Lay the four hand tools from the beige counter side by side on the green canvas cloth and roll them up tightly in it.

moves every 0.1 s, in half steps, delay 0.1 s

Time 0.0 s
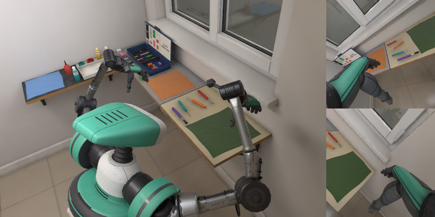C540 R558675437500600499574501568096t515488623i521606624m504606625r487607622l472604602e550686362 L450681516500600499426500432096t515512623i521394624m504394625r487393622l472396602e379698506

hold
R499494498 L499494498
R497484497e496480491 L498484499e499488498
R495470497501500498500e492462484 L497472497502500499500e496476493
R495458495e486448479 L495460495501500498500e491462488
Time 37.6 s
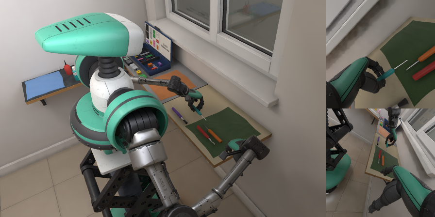C540 R547710411500600500480500598096t515488623i523606624m506606625r490540566l479539560e492675336 L524724505500600500409500459012t515464623i523438625m506438624r490458556l478458551e427685537

L565498409500494500500
L561508416500494500500
L556522428500494500500
L538538449e539508459
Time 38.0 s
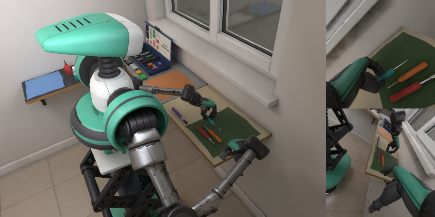C540 R547710411500600500480500598096t515488623i523606624m506606625r490540566l479539560e492675336 L536725489499600500410500456012t515464623i523438625m506438624r490458556l478458551e440690526

L518550475
L507540494t501489497i500506499m500505499r500499500
L502520499t500491497i500505499m500504499
L501504502t500496499i500502499m500502499
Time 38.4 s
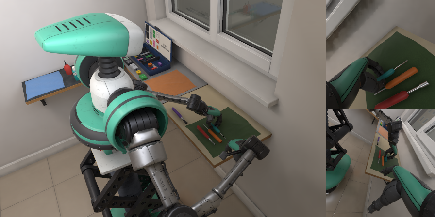C540 R547709411500600500480500598096t515488623i523606624m506606625r490540566l479539560e492675336 L540734484500600501411500455012t515464623i524438625m506438625r490457556l478458551e446691519

L501500502t500500499i499500500m500500499r500501500
Lt500501500i499499500m500499500
Lt500501500i500498500m500498500
Lt500501500
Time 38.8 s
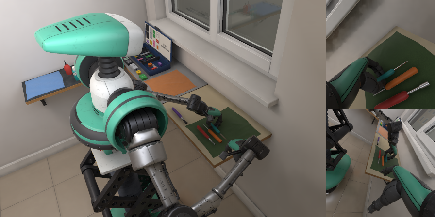C540 R547710411500600500480500598096t515488623i523606624m506606625r490540566l479539560e492675336 L540734484500600501411500455015t515466623i523436625m506436625r490458556l478458551e446691519

hold
Lt500502500r500500501l500500501
L500500500t500504501i500499500m500499500r500501504l501502503
Lt500505501l500501503
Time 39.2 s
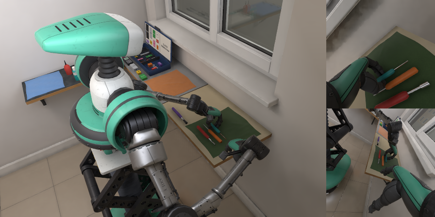C540 R547710411500600500480500598096t515488623i523606624m506606625r490540566l479539560e492675336 L540734484500600501411500455019t515469623i523435625m506435624r490458558l478459552e446691519

L493476506m500498501r500501507l501502505
L485442512t500503501i500498501r500501505l500500503
L460442531t500503500i500497500m500498500r500501504l500500503
L433468552i500499500r500500502l500500502e440490555
